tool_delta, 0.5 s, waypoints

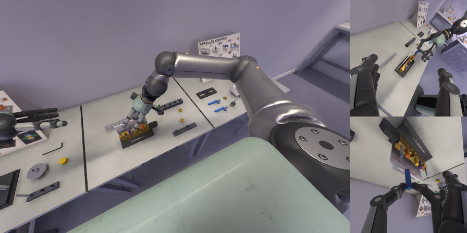R -193 465 343, -55 83 7, -18 -3 -98, 8, tips 0 -13 144, 23 79 145, 0 13 146, -23 78 145. L -420 345 230, 63 52 58, 78 -39 -49, 126, tips 0 76 145, 23 -74 147, 0 -74 147, -23 -74 147. Base. Camera 653, 0 82 58, 100 0 0

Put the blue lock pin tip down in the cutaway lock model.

R518518541500500499492t500510496m500484494r500500500 L501500501 B500500500
